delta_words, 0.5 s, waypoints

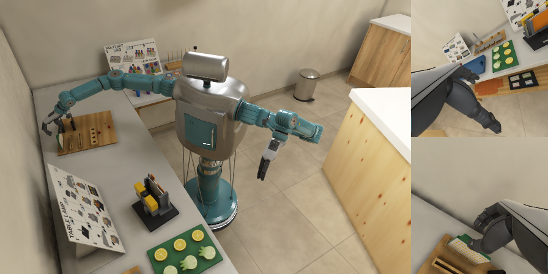R -817 984 1142, -6 100 -3, -94 -7 -32, 32, tips 15 23 124, 24 71 126, 7 70 125. L 273 827 760, 0 100 0, 50 0 87, 96, tips 15 12 123, 21 -106 124, 4 -106 125. Base. Camera 1129, 2 66 75, 100 -3 0

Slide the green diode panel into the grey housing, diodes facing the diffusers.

R right 1 down 33 near 1 tipaway 0 close 19t501509500i500488500m500490500 L right 0 B500500500
